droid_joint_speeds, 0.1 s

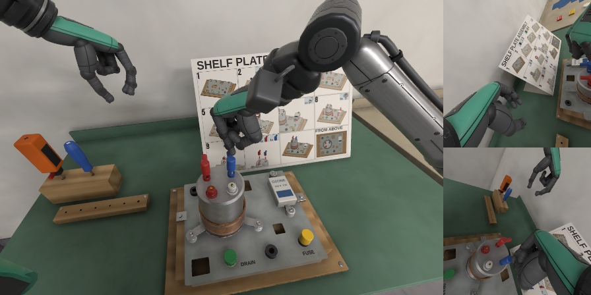R joints 76 17 -52 112 71 -89 12, 399 84 256, 0 0 -100, 35 94 0, 0, tips 21 44 80, 17 47 124, 6 44 74, -10 40 66, -22 39 59. L joints 58 85 -17 117 96 -85 12, 432 331 334, 0 -1 -100, -94 34 0, 26, tips 15 -26 124, 24 -67 125, 6 -67 125, -10 -40 66, -21 -40 59. Torso joints 235. Base. Head 16 34. Camera 144 24 493, 71 23 -66, 27 -96 -4

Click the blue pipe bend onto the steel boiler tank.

[-0.07, 0.03, -0.04, 0.02, -0.05, 0.05, -0.02, 1.00, 0.000, 0.000, 0.000, 0.000, 0.000, 0.000, 0.000, 0.000, 0.000, 0.000, 0.000, 0.000, 0.000, 0.000, 0.000, 0.01, -0.01, 0.00, 0.00, -0.01, -0.01, 0.00, 0.73, 0.000, 0.000, 0.000, 0.000, 0.000, 0.000, 0.000, 0.000, 0.000, 0.000, 0.000, 0.000, 0.000, 0.000, 0.000, 0.000, 0.000, 0.000, 0.00, 0.00, 0.00]
